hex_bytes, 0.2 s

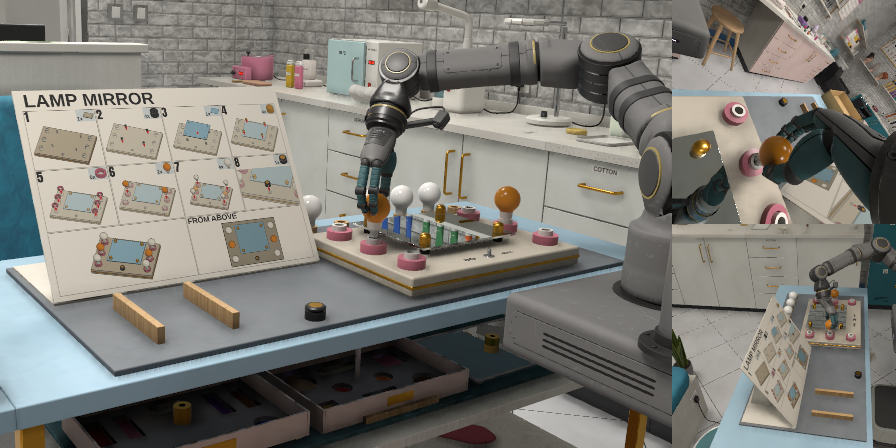R 72 277 1254, 0 100 1, -43 1 -90, 37, tips 13 14 104, 20 63 106, 5 63 105. Base. Camera 1234, 1 24 97, 100 -4 0

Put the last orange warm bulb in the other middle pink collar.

80380383A7FB8087F5BB3800800800800800800800800800800800800
